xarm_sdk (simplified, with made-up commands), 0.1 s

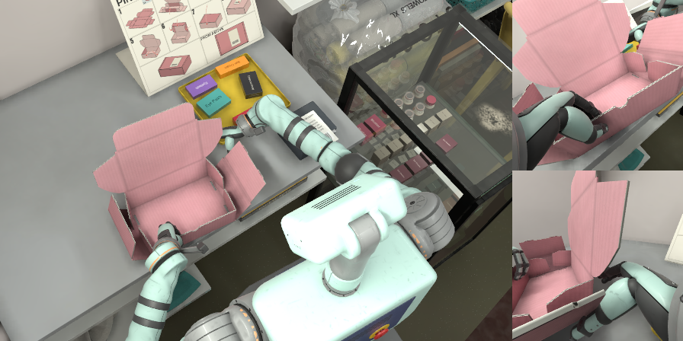R 532 -20 903, -51 62 -60, 74 67 5, 81, tips 12 -10 103, 18 89 104, 3 89 105. L 374 162 902, 0 -34 -94, -100 0 0, 0, tips 14 -35 103, 18 -45 104, 4 -46 104. Base. Camera -184 380 2340, 39 -30 -87, -50 -86 7
right.set_servo_cartesian([532.0, -20.3, 903.1, 174.9, -52.9, 136.0])
right.set_gripper_position(850)
right.move_thumb(12.1, -10.0, 103.3)
right.move_index(17.5, 88.6, 104.4)
right.move_middle(3.3, 88.9, 105.3)
left.set_servo_cartesian([373.8, 162.0, 901.9, 180.0, -20.1, -89.8])
left.set_gripper_position(0)
left.move_thumb(14.3, -35.1, 102.5)
left.move_index(18.0, -45.4, 103.8)
left.move_middle(3.5, -46.3, 103.5)
base.move(0.0, 0.0, 0.0)

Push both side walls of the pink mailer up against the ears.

right.set_servo_cartesian([532.6, -20.1, 902.7, 174.9, -52.9, 136.0])
right.move_thumb(12.1, -9.9, 103.4)
right.move_index(17.5, 88.9, 104.5)
right.move_middle(3.3, 89.1, 105.3)
left.set_servo_cartesian([377.7, 161.4, 899.4, 180.0, -20.1, -90.5])
left.move_thumb(17.9, -48.1, 96.8)
left.move_index(17.2, -40.1, 100.8)
left.move_middle(3.3, -41.1, 101.3)
